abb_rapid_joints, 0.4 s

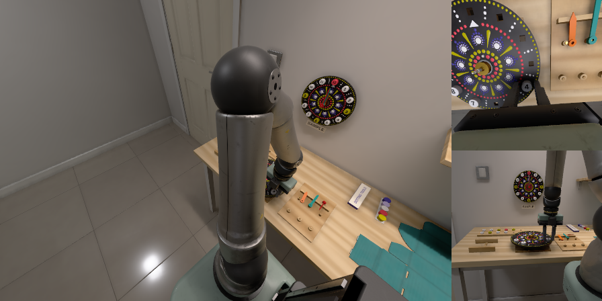R joints 22 17 -56 142 31 32 -14, 133 -295 53, 2 0 -100, -100 -1 -2, 31. Torso joints 459. Base. Camera -7 97 672, 53 -46 -72, -66 -76 0
MoveAbsJ [21.6,17.4,-56.3,141.7,31.0,31.7,-14.2], vmax, fine, tool0;
g_MoveTo 30.7;
Set_torso [458.9];
Set_base [0.0,0.0,0.0];

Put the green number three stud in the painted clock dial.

MoveAbsJ [20.6,16.7,-57.3,141.6,29.9,32.2,-13.2], vmax, fine, tool0;
g_MoveTo 30.8;
